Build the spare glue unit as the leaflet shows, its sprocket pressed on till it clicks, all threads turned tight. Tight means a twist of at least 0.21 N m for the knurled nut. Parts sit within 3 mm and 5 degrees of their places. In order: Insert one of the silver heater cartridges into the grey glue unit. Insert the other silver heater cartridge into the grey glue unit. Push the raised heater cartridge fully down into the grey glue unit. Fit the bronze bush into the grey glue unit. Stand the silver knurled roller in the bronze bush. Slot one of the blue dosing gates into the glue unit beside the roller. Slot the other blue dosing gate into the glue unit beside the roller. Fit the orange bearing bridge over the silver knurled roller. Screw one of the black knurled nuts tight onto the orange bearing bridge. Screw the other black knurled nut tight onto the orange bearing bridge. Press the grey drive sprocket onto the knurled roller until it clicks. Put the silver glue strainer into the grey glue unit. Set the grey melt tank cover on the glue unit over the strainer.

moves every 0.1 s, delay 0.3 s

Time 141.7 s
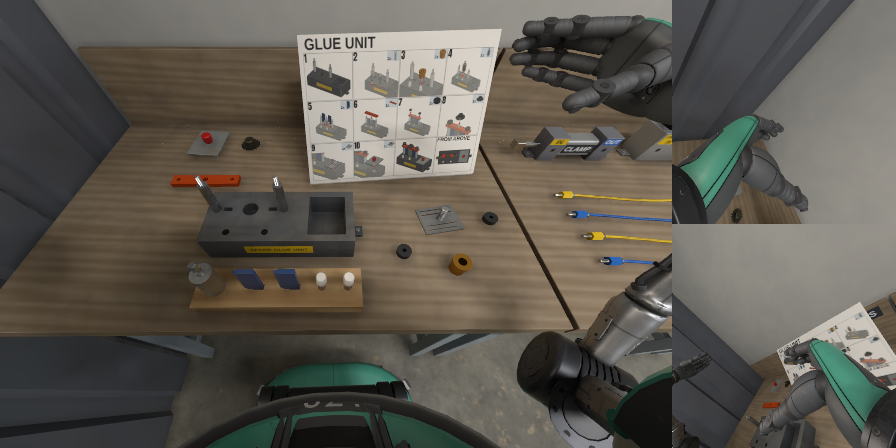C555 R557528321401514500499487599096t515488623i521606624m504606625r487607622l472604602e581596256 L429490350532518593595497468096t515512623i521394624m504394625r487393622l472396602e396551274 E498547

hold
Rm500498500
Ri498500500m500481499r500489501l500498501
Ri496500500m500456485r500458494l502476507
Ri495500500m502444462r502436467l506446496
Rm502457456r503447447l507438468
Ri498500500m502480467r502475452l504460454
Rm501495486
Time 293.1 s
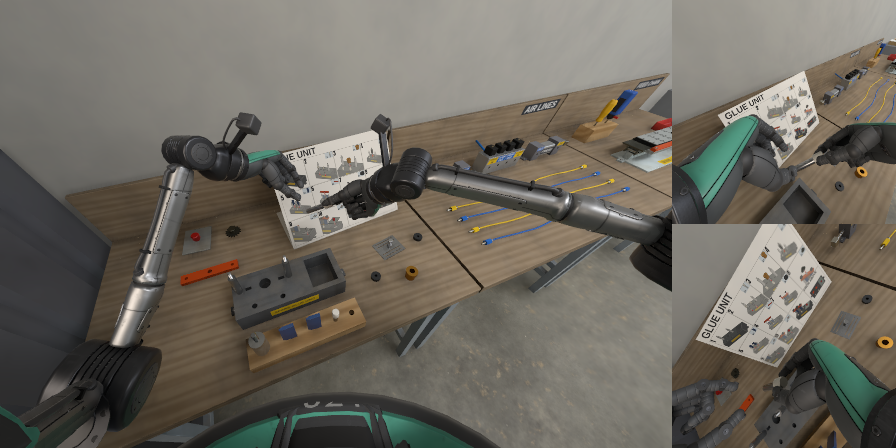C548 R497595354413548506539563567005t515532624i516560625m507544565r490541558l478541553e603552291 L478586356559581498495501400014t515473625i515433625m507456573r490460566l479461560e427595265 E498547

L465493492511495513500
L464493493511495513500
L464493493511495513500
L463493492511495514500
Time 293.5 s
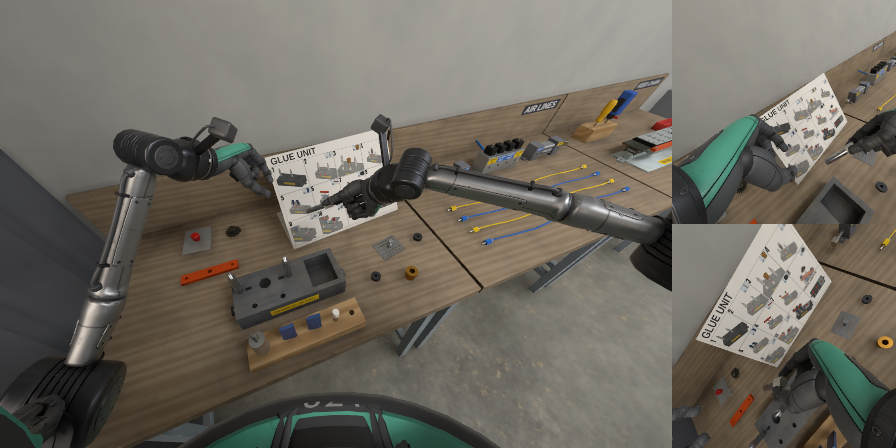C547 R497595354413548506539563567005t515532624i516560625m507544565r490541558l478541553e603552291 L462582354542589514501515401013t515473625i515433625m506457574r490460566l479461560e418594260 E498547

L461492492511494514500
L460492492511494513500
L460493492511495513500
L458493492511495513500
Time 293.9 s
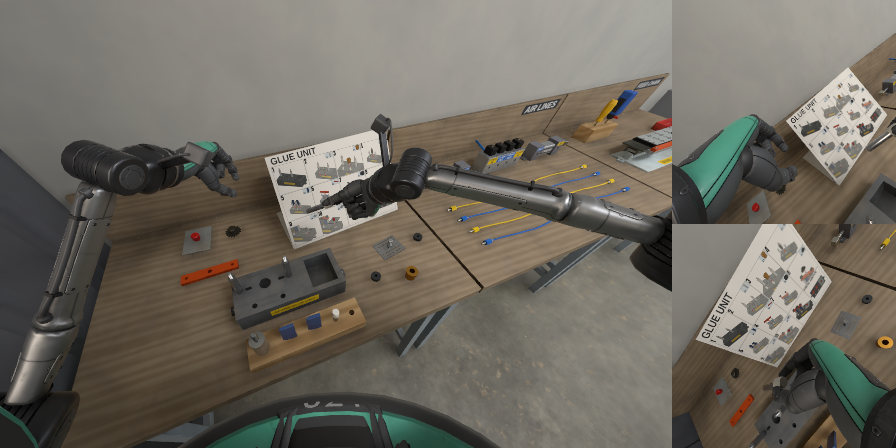C548 R497595354413548506539563567005t515532624i516560625m507544565r490541558l478541553e603552291 L445579351521592532504532405013t515473625i515433625m506457574r490460566l479461560e410593250 E498547

L457492492511494513500
L456492492510494513500
L455493492510494513500
L455493492510495512500
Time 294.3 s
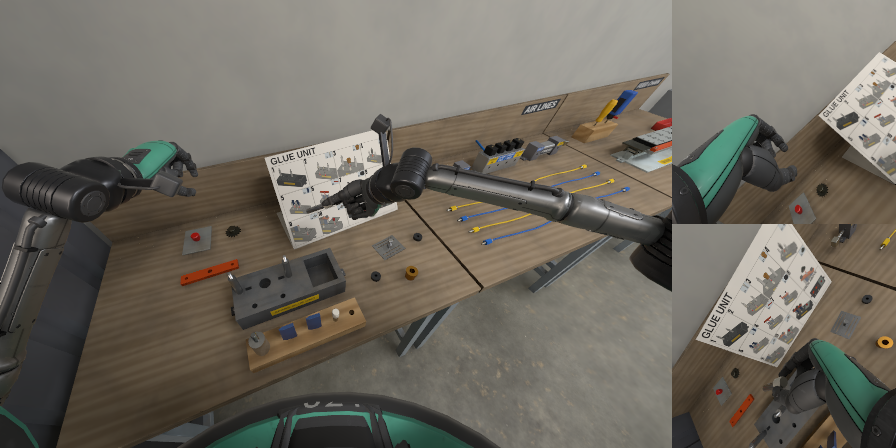C548 R497595354413548506539563567005t515532624i516560625m507544565r490541558l478541553e603552291 L426576348500588548504548412013t515473625i515433625m506457574r490460566l479461560e403591237 E498547

L458494492509495511500
L465495494507495510500
L474496496506496507500
R500500501 L484497498504498504500
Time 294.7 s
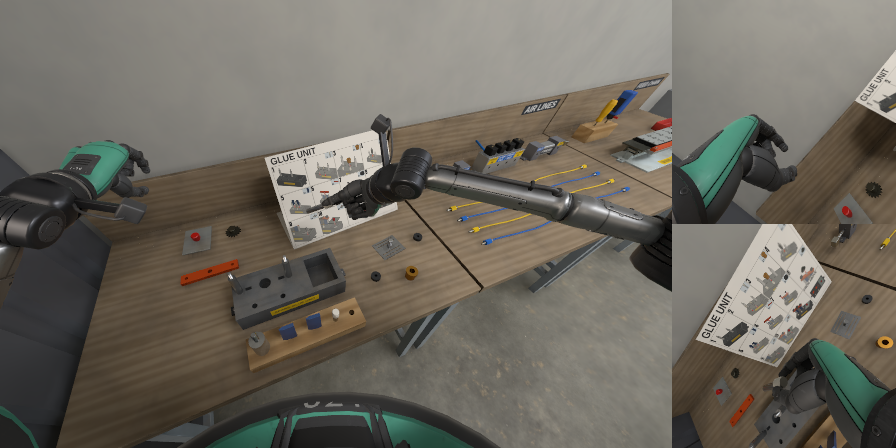C547 R497595354413548506539563567005t515532624i516560625m507544565r490541558l478541553e603552291 L406572344480578560500561421013t515473625i515433625m506457574r490460566l479461560e401590224 E498547

L493499499
L498500500500500501500
hold
hold
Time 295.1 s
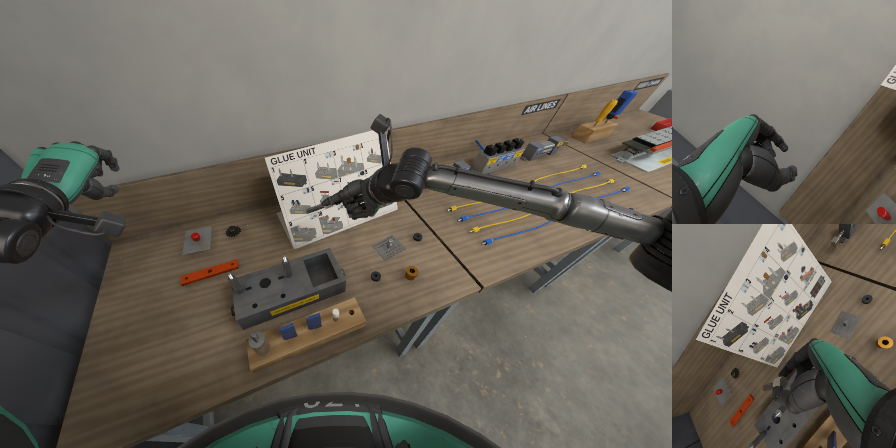C547 R497595354413548506539563567005t515532624i516560625m507544565r490541558l478541553e603553291 L396570342471571564498566425013t515473625i515433625m506457574r490460566l479461560e402590218 E498547

hold
B500501500
B499503500
B498505500
L499500499 B498506500
B497507500
